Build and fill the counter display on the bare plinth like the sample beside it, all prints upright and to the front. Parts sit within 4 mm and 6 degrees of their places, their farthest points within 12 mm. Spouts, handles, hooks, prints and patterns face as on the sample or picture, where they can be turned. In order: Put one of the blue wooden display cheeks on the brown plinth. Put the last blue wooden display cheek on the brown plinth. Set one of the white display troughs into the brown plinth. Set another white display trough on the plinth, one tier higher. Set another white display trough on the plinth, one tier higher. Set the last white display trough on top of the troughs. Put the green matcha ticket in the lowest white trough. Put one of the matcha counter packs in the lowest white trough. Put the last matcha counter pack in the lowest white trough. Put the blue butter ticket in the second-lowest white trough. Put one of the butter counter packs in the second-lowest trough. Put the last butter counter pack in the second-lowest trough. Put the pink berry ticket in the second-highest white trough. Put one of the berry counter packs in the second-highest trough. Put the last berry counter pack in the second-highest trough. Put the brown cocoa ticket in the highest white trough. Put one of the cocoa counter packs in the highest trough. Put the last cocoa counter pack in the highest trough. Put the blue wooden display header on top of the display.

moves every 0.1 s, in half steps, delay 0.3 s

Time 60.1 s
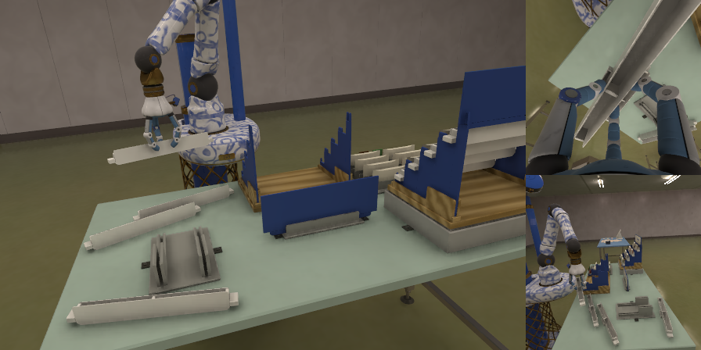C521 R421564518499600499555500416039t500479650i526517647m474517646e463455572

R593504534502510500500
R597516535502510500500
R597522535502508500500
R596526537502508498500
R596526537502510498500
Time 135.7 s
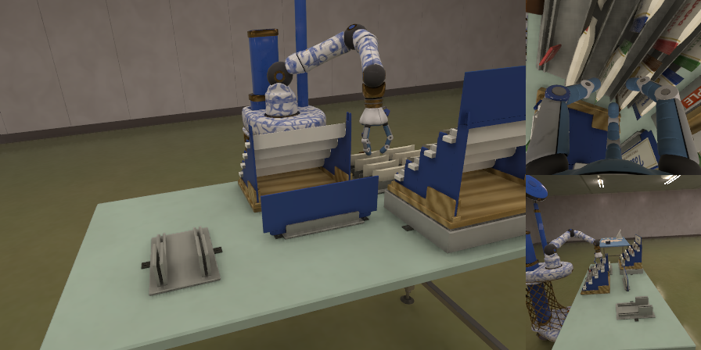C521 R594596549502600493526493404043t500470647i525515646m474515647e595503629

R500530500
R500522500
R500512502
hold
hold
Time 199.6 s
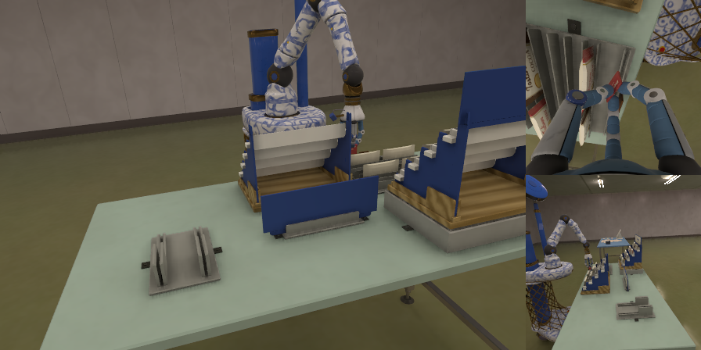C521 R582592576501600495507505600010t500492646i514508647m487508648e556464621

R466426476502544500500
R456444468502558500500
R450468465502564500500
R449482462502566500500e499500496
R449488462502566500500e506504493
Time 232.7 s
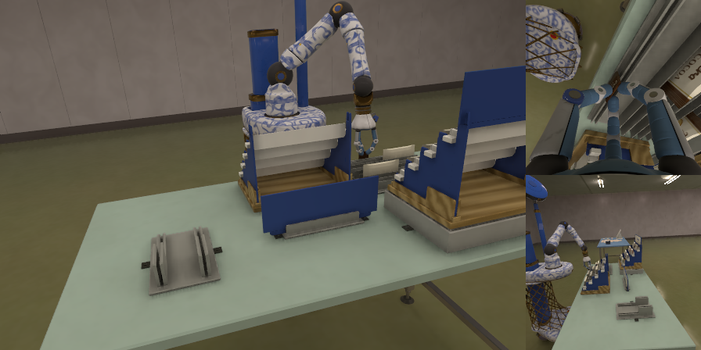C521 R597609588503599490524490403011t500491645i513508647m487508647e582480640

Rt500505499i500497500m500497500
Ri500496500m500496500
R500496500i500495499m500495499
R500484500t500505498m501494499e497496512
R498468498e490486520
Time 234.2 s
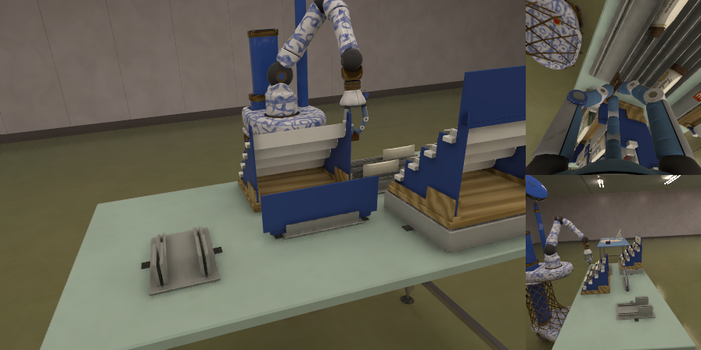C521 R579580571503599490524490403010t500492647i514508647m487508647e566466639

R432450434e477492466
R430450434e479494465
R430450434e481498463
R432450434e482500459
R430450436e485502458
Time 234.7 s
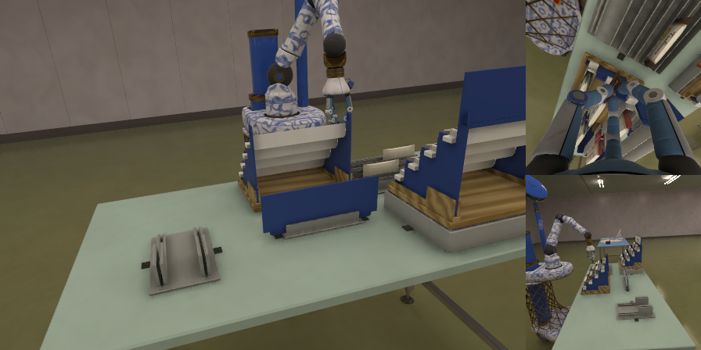C521 R559566553503600491525491404010t500492647i514508647m487507647e558463629

R430450436e485506454
R432452436e484510450
R430452434500498500500e483514445
R428458433
R432472436
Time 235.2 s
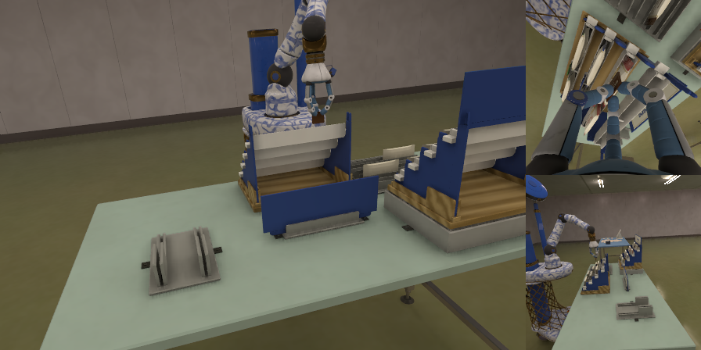C521 R540552535502600491525491404010t500492647i514508647m487507647e554464616

R447512450
R464548466
R483552484
R495540497
R500520502
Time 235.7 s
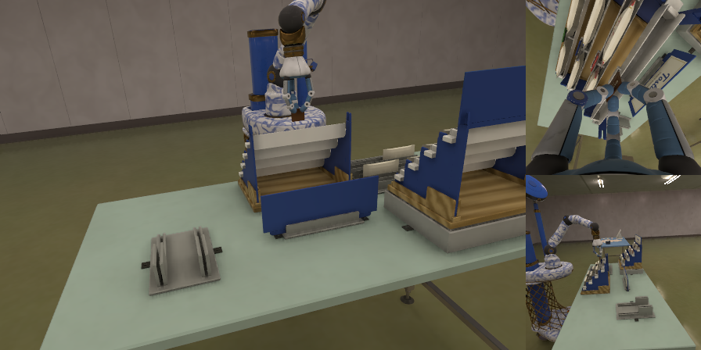C521 R525551520502600492526491404010t500492647i514508647m487507647e549470600

R502508500
hold
hold
R501500494498498502500
R503502488495498503500
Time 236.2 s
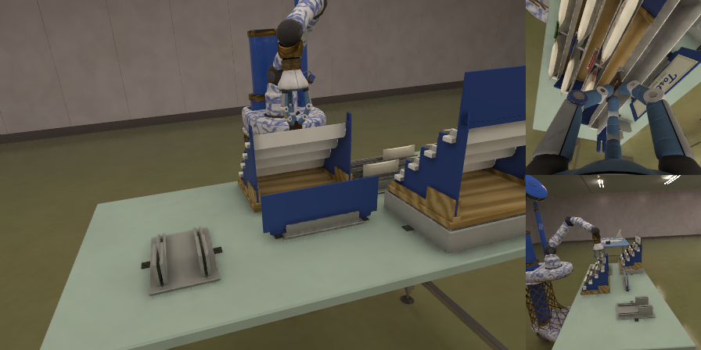C521 R524557520502600491526491404010t500492647i514508647m487507647e550472598

R502508490495498503500e509506498
R501512494e509506498
R501512496e506508493
R498510498502500500500
R500510498506500501500
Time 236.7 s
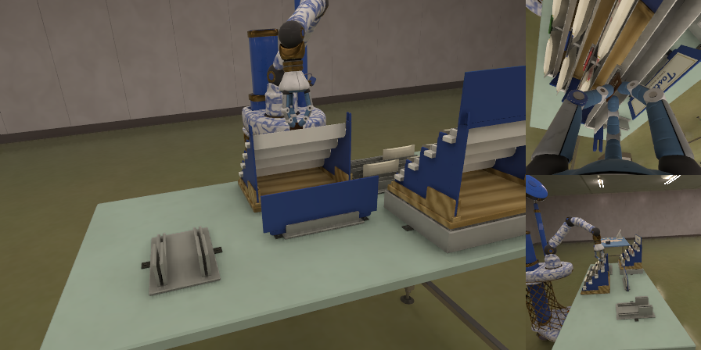C521 R524559518501599489528489405010t500492647i514508647m487507647e551473598

R500508498508500502500
hold
R500502500
hold
hold
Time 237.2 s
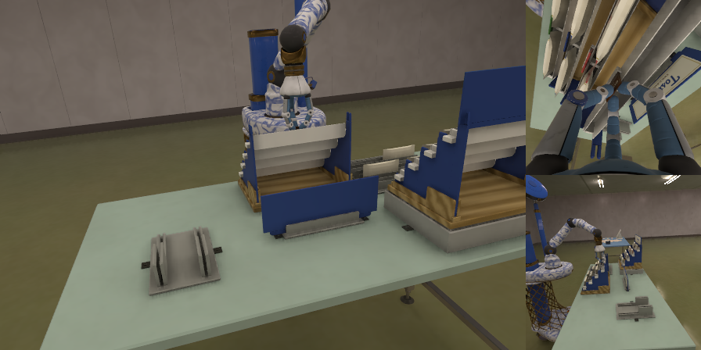C521 R524561517500600493528493404010t500492647i514508647m487507647e552476595

Rt500497500i503501500m497501500
hold
Rt500497500
Rt500497500i503501500m497501500
Rt500497499i503502500m497502500
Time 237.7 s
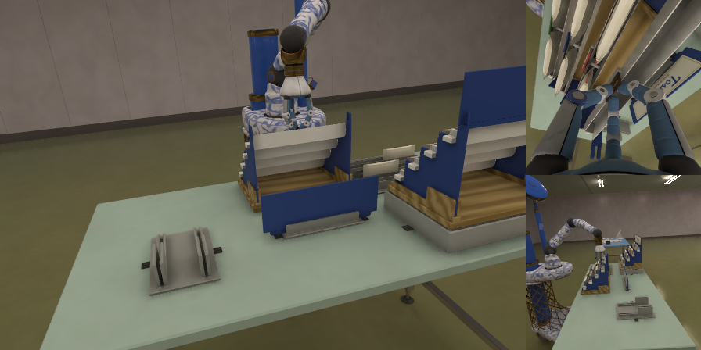C521 R525561517500600493528493404014t500490647i515509647m485508647e552476595

Rt500496500
Ri502502500m498502500
hold
Rm499501499
hold
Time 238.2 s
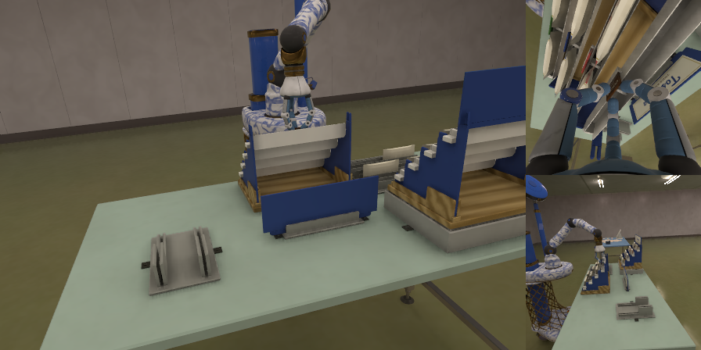C521 R525561517500600493528493404022t500485646i518510647m482510647e552476595

Ri501500500
hold
R500496500t500494500i499500500
R500484500t500488500i504502500m496503500
R503468503t500487500i506504500m494504500
R522458511
R544458524
R568480537
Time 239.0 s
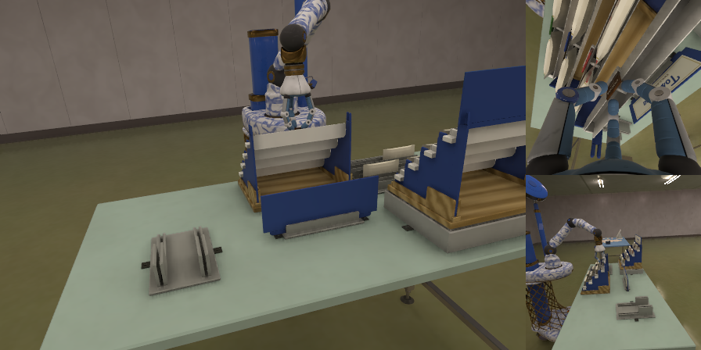C521 R525559517500600493528493404031t500477647i521512647m479512646e551474596

R584506547e534486552
R591518550e538492551
R595518551e534492552
R593518551e528494549
R591518550500502498500e527498547
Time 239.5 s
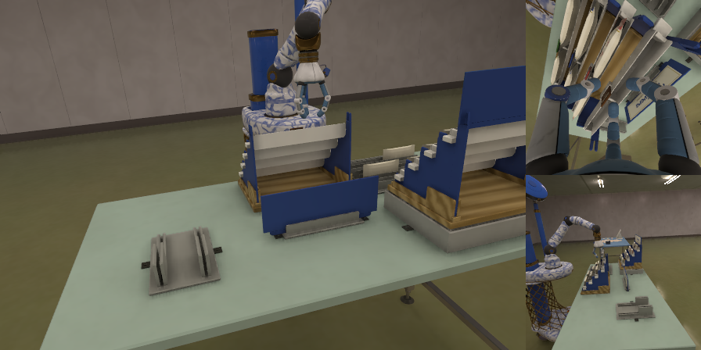C521 R541554526500600492528493404043t500470647i525515647m475515646e558469609

R591518550e527500545
R591518550e526504542
R593518551e526506540
R591518550e527508536
R591518550e527512535
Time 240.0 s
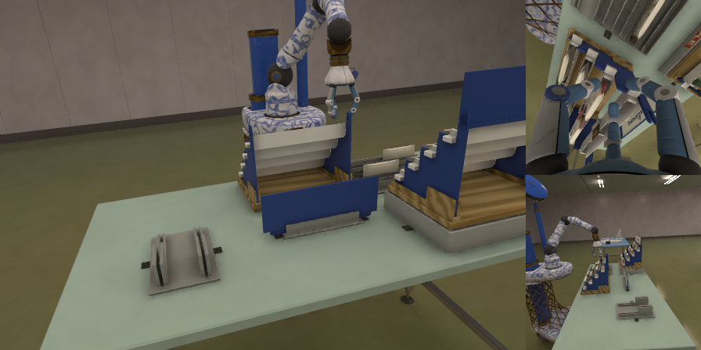C521 R567559540500600492527492404043t500470647i525515647m475515646e566469623

R591518550500500498500e527516535
R592518548e528518533
R592518548e528520531
R591518550500500498500e531522529
R591520550e531524529
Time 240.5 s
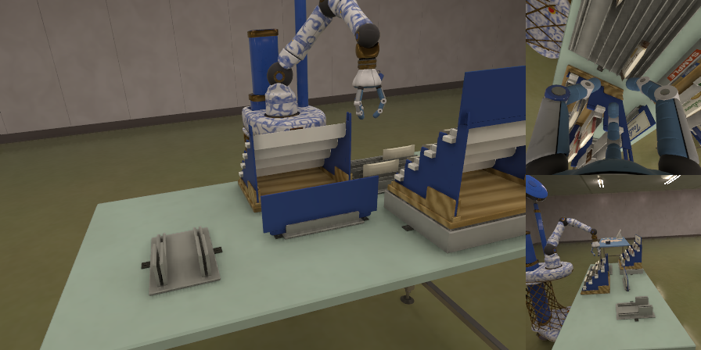C521 R593564555501600492526492404043t500470647i525515647m475515646e574473634

R586528547500500498500e532530523
R581540544e533536519
R564558534e532538511
R548574525e532540503
R526580512e529540496
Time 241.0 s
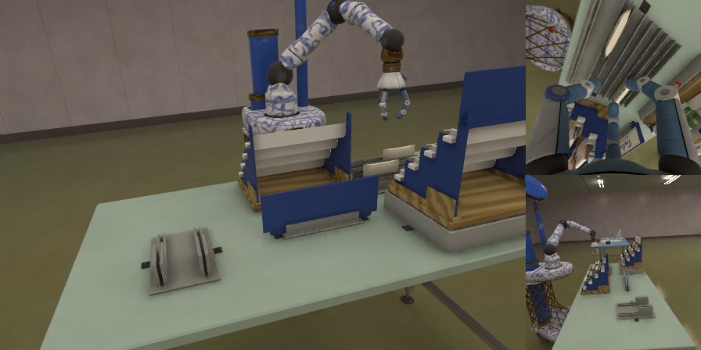C521 R617571568501600493526493404043t500470647i525515647m475515646e583481641

R511578506e524536493
R502560502e516526491
R500540500e510516494
R498520500500500498500e505508497
hold
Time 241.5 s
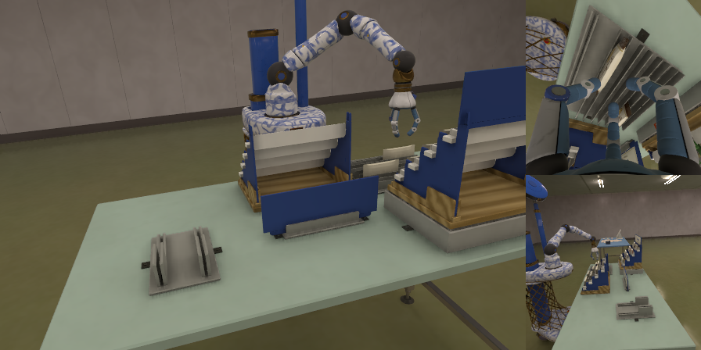C521 R627591573501600493526493404043t500470647i525515647m475515646e590491640

hold
hold
R502508498
R502520498
R502528500
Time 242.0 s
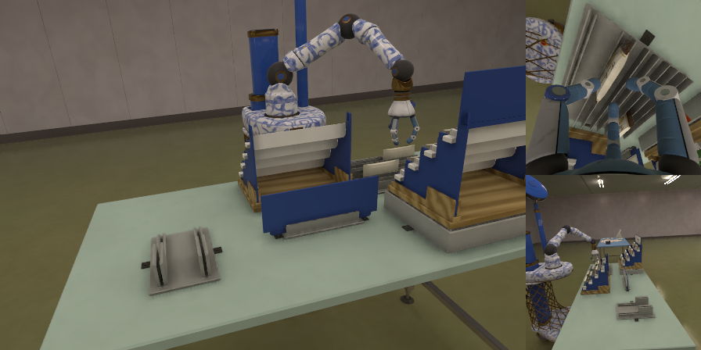C521 R627595573502600493526493404043t500470647i525515647m475515646e591492640

R502532500
R500530500
R498522500
hold
R500502500
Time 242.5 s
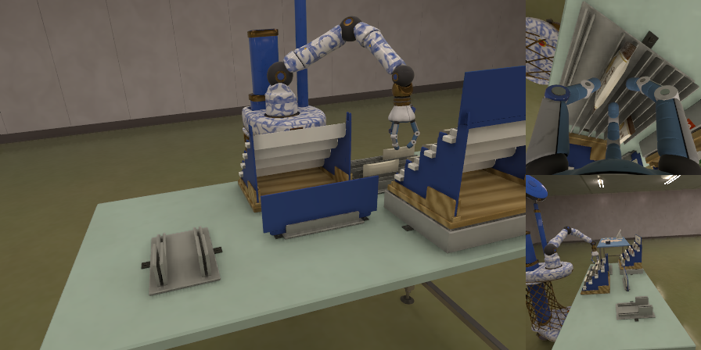C521 R627602573502600493526493404043t500470647i525515647m475515646e593496638

hold
hold
Rt500504501i497498501m503498501
hold
Rt500504501
Rt500506500i496498500m503498501
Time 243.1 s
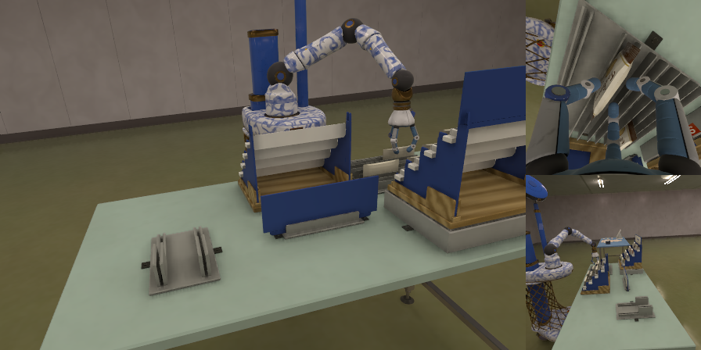C521 R627604573502600493526493404042t500471647i525515647m475515647e593497638

Rt500507499i496497499m503498500
Ri496497499m504498500
Ri496497499m504497499
Ri496498499m504497499
Ri496498500m504497499
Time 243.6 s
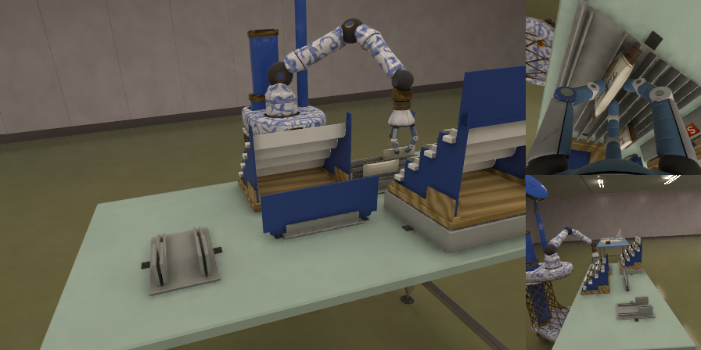C521 R627603573502600493526493404029t500480647i520511647m480512648e593497638

Ri497498500
hold
hold
R500484500
R500466500
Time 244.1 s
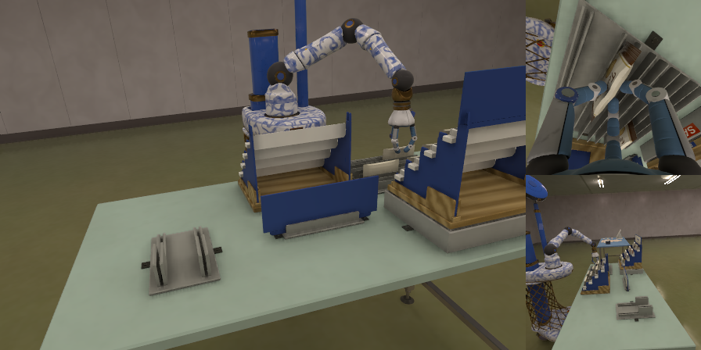C521 R627603573502600493526493404022t500480647i516509647m484509647e593497638

R500444500
R500428500
R500418500e480466516
R498414500e478466516
R491412496e473462511
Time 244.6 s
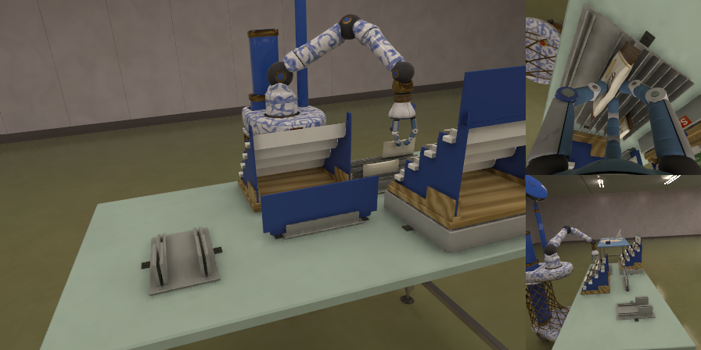C521 R627592573503600493526493404021t500480647i516509647m484509647e590491639

R482414490e472462504
R469418481e469462500
R456424474e466462495
R438438466500500500500e463464490
R425450459
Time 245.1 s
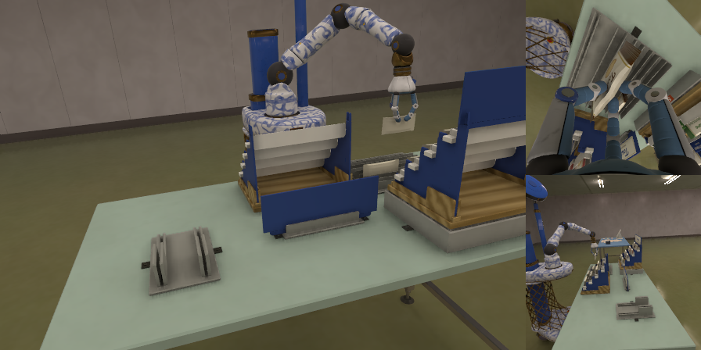C521 R623569571503600493526492404021t500480647i516509647m484509647e582480642

R416462455
R412472452500500502500
R410476450498500502500e470478477
R410476450e472480478
R410476452e471482473
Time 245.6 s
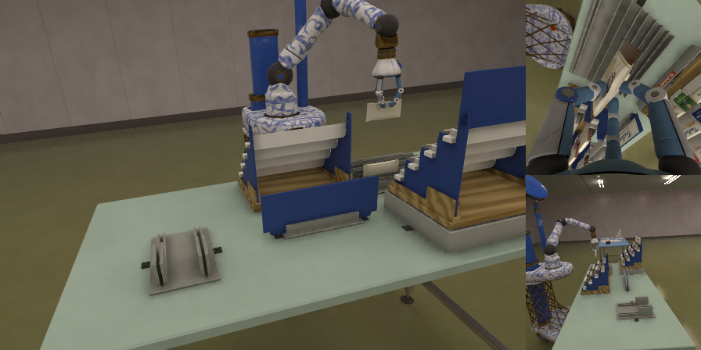C521 R603556560503600492526492404021t500480647i516509647m484509647e572470637

R410478452e471486471
R409478450498500500500e472488469
R409476450
R408476452
R410476452
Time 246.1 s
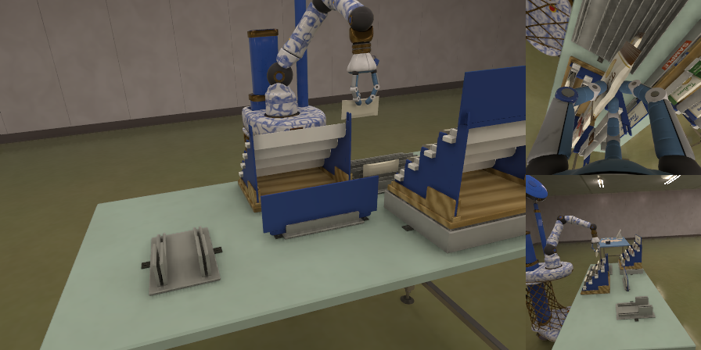C521 R578549546503600491526491404021t500480647i516509647m484509647e563466629

R410476450498500502500
R410478450e482504459
R410478450e483508455
R412478451e478508452
R408476452498502500500e474510451
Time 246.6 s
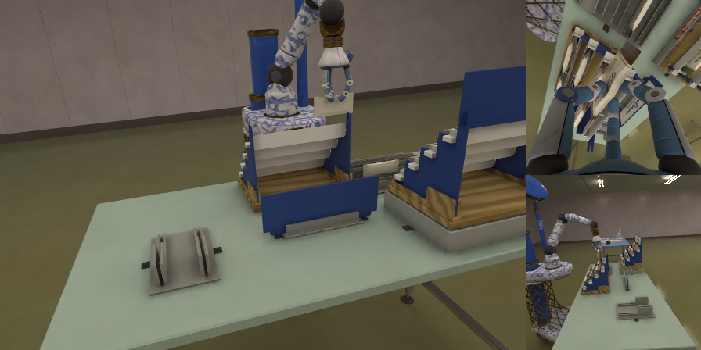C521 R552543532503599490526490404021t500480647i516509647m484509647e556465618

R408476452e472514449
R410476450498500502500e469516446
R410480450e463520443
R412492452498500500500e462524441
R417506456e463528445
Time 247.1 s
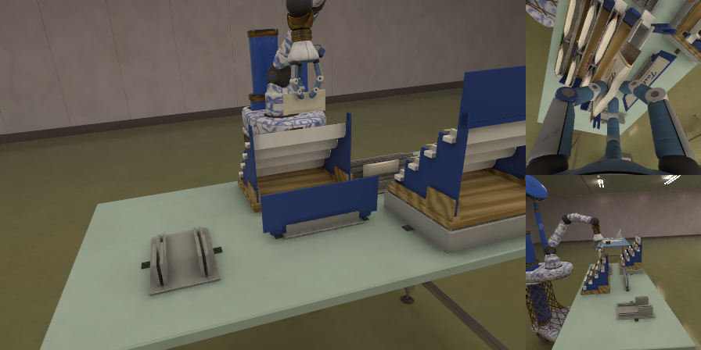C521 R528536518503599489526489404021t500480647i516509647m484509647e548468603

R438534466
R463558480
R486556491
R496540499498500502500
R500520502
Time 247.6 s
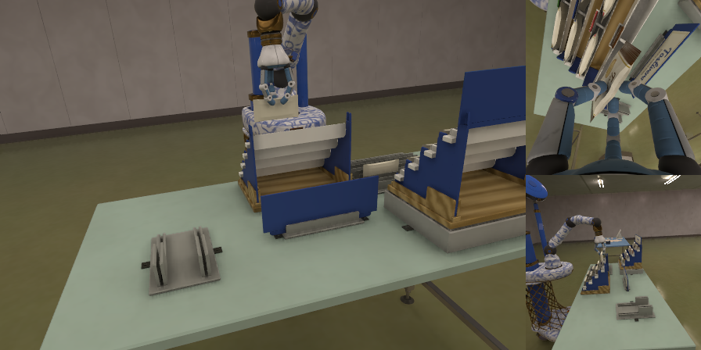C521 R509542508503599489526489404021t500480647i516509647m484509647e540475589

R502504500498500500500
R502500500
hold
hold
R500500498498498500500
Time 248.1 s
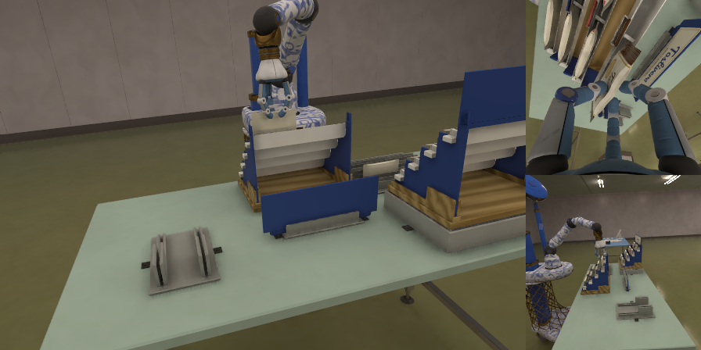C521 R508548508503599488526487404021t500480647i516509647m484509647e541476589

R501502496496496501500
R501508496496498501500
R500514498
R500520500
R500522502
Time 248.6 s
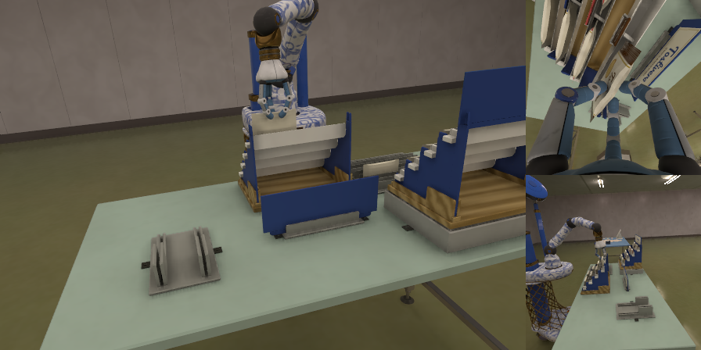C521 R509549507503599486528485405021t500480647i516509647m484509647e541476589

R500524500
R498524500
R498520500e508508493
R500514500
hold
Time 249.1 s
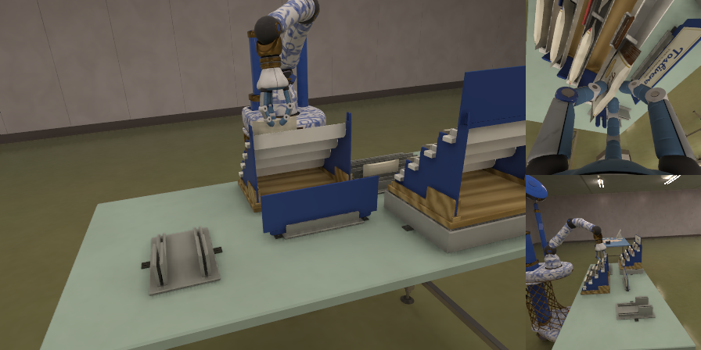C521 R509555507503599486528485405021t500480647i516509647m484509647e541477588

R500502502
hold
hold
Rt500496499i503502500m497502500
hold
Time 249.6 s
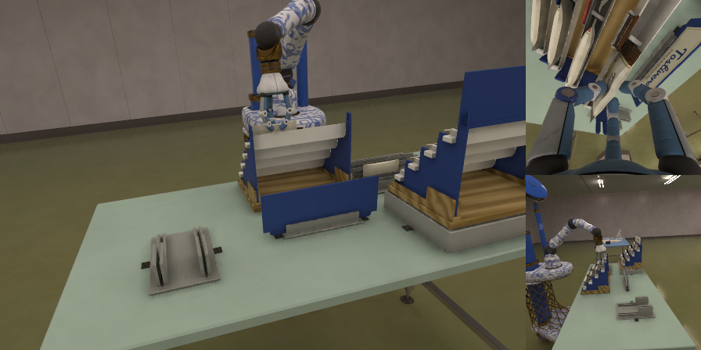C521 R509557507503599485528485405021t500480647i516509647m484509647e542478587

Rt500496500m497502500
Rt500494500i503501499m498501500
hold
hold
hold
hold
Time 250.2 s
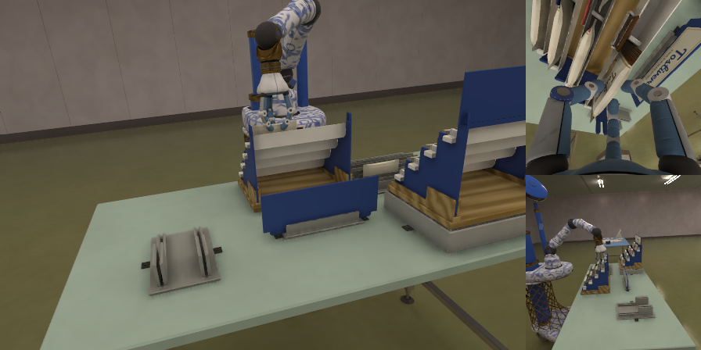C521 R509557507503599485528485405030t500474646i519511647m481511647e542478587

hold
R500484500t500499500i506504500m494504500
R504466501
R519452506
R542450513
R571466521502500500500
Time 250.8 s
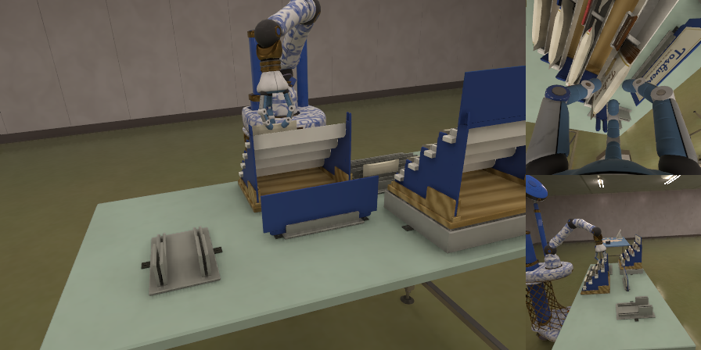C521 R509554507503599485528485405039t500471646i523513646m477513647e542476588

R592484528e543488540
R602490530504500501500e546490543
R605490533e542490542
R603490532504500499500e538492541
R603492532e535496538
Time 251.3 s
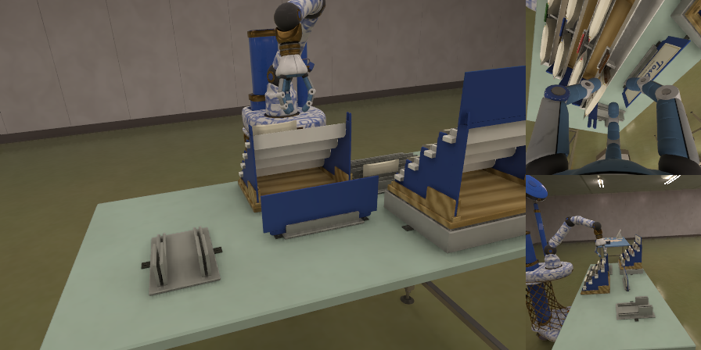C521 R529546513502599487528486405043t500471646i526515646m475515647e550472599

R602492530e533500536
R602492530504500501500
R602490532
R603492532504502499500
R603492532
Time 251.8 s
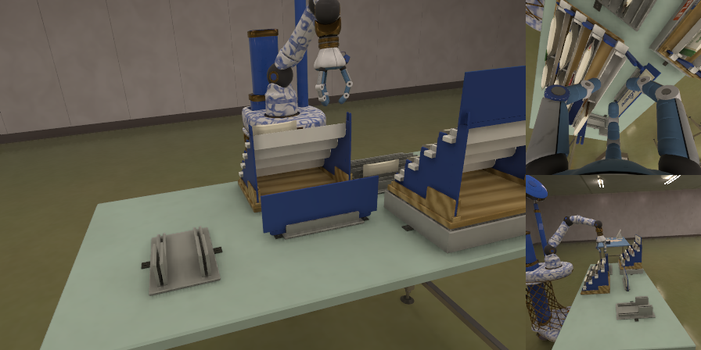C521 R557543522502599489527489404043t500471646i526515646m475515647e560471610

R602494530502500498500e535514520
R600502530
R592520528502500500500
R573546522
R552568515502500498500
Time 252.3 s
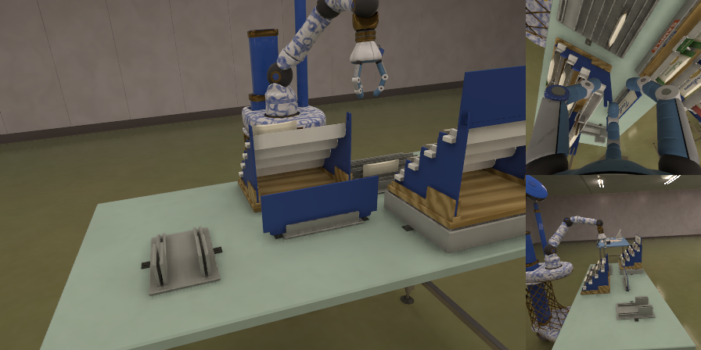C521 R586542531502600491527491404043t500471646i526515646m475515647e569474617

R528582510
R509586504e526528495
R502588500
R500588500
R498586500
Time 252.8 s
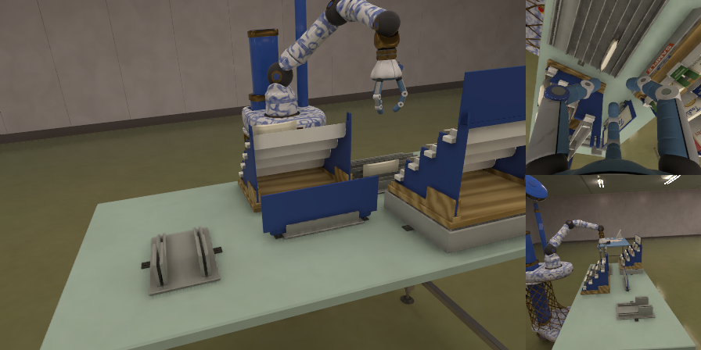C521 R598561535502600493526493404043t500471646i526515646m475515647e577481617

R498584500
R498584502e521536486
R500578502
R500562500
R500542500
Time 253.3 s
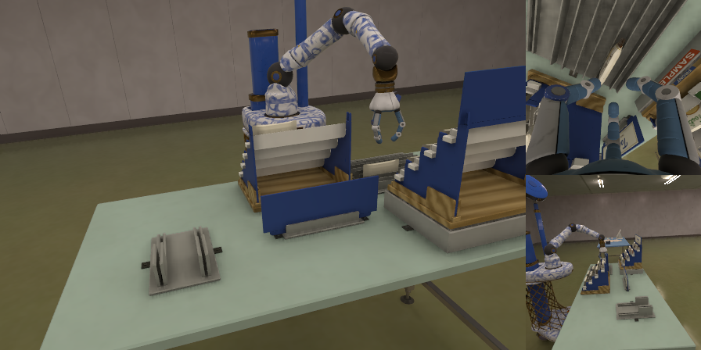C521 R598585535502600493527493404043t500471646i526515646m475515647e582490613

R500520500
hold
hold
hold
hold
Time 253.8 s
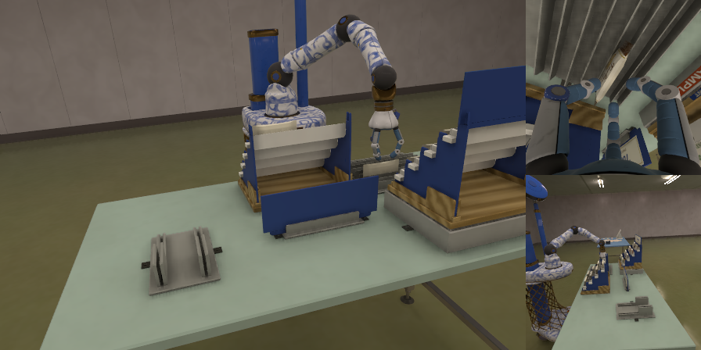C521 R598595535503600493527492404043t500471646i526515646m475515647e584494611

R498508500
R498520498502500502500
R498530498
R500534500
R498530500
R498522500
R500512500
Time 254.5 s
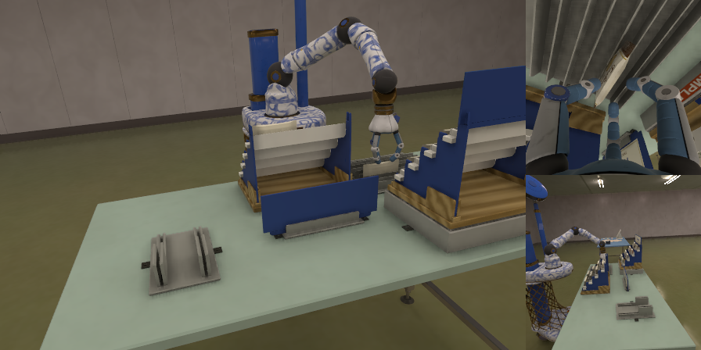C521 R598600535501600494527494404043t500471646i526515646m475515647e585498609

hold
hold
hold
Rt500503502i497498501m503498501
hold
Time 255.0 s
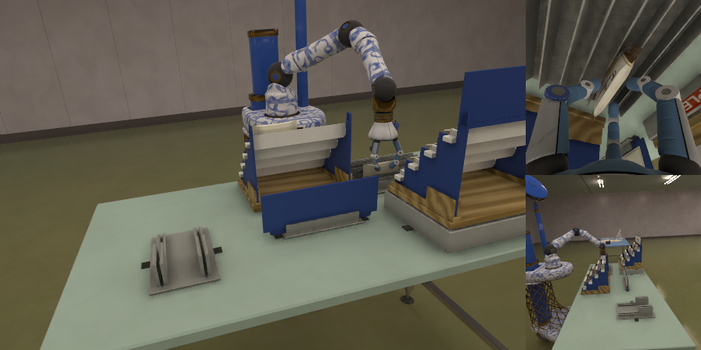C521 R598604535502600494527493404043t500471646i526515646m475515647e586499608

Rt500504501
Rt500507499i497498501m503498500
Rt500507499i497498501m504498500
Ri497498500m504498500
Ri496498499m504497499
Ri495497499m505497499
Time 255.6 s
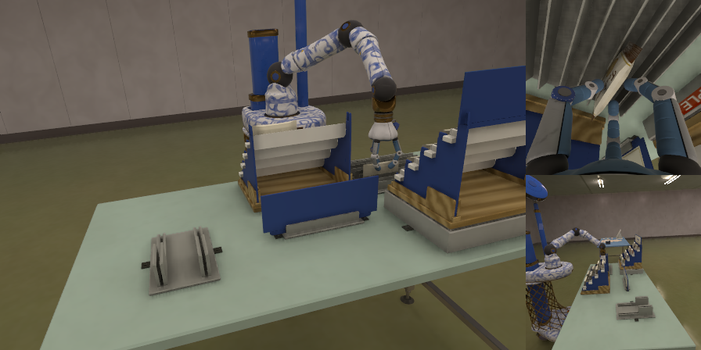C521 R598604535502600494527493404032t500478647i522513648m479512648e586499608

hold
Ri496498499
hold
hold
R500484500
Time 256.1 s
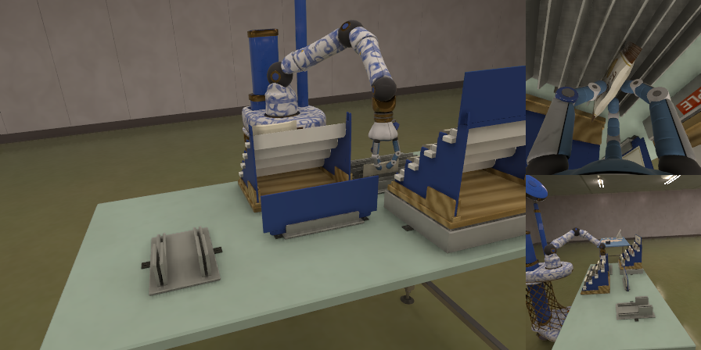C521 R598604535502600494527493404023t500480647i517510647m484510647e586499608

R500464500i499499500
R500442500e496476520
R498426500
R500418500
R500414500
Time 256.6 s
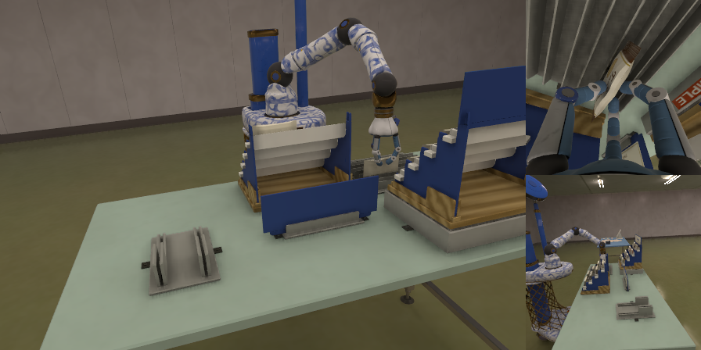C521 R598597535502600493527493404022t500480647i516509647m484509647e585496610

R500414500
R500412500
R500412500e484472515
R498412500e487476514
R494412499
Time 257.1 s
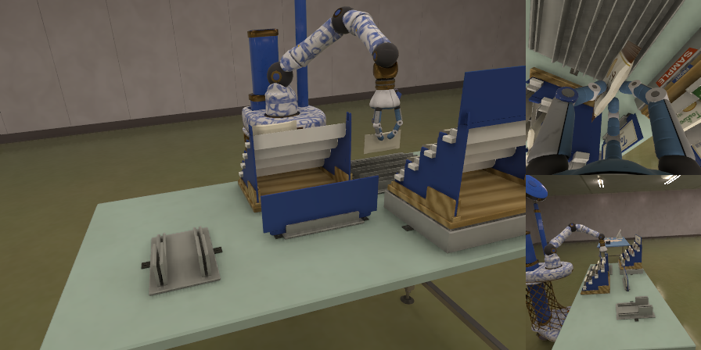C521 R598573535502600493527493404022t500480647i515509647m484509647e580485615

R489414496
R475414491500500500500
R460418487
R443428482498502500500
R429438477e469480491
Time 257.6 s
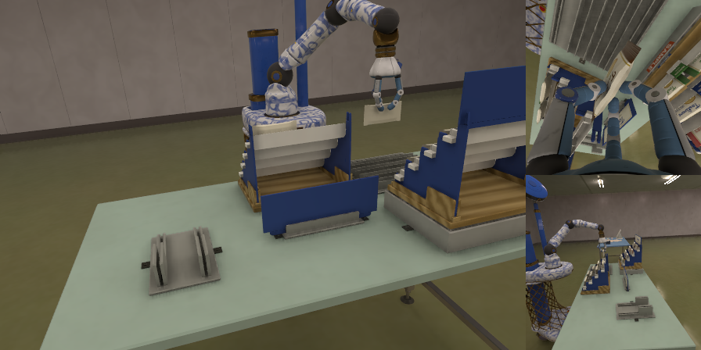C521 R595549534502600493527493404022t500480647i515509647m484509647e574477617

R416450474498500500500e468482487
R408462470e465482484
R402470469498500500500e463484480
R402472469e464488478
R402478469496500499500e464490476
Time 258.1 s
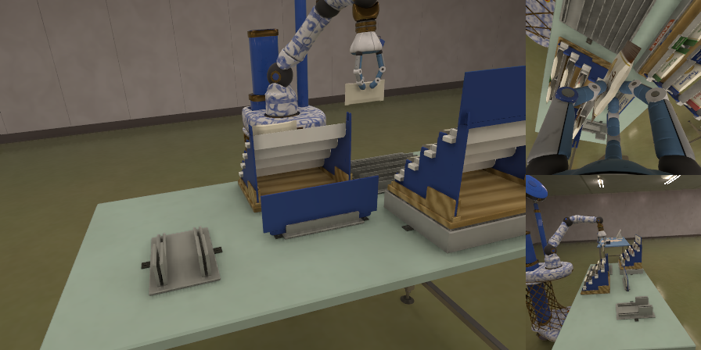C521 R575533528502600491526491404022t500480647i515509647m484509647e564471614

R404488469e468494477
R416518474498500502500
R435550480498500502500
R462570488
R482574496
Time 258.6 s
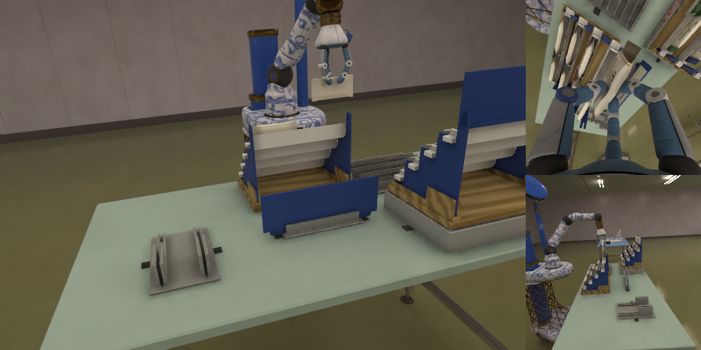C521 R549530519503599489526488404022t500480647i515509647m484509647e555469607

R496560499
R500540500
R500520502
R500506500
hold
